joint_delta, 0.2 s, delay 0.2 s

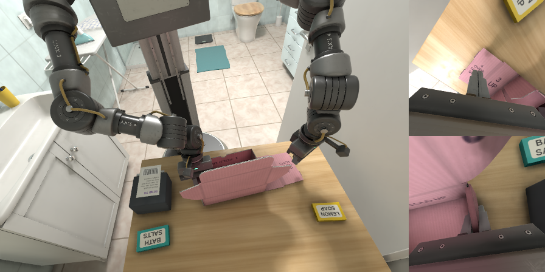R joints 53 9 -91 75 -53 -58 -33, 545 -70 23, 47 -8 -88, -18 -98 -1, 9. L joints 76 19 -115 52 -59 10 -37, 597 265 66, -5 -4 -100, 26 -97 3, 0. Torso joints 869. Base. Camera 835 -93 645, -63 15 -76, 36 92 -12

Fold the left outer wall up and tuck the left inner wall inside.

R500503480502528493489499 L479487411450591524268501 B500500500
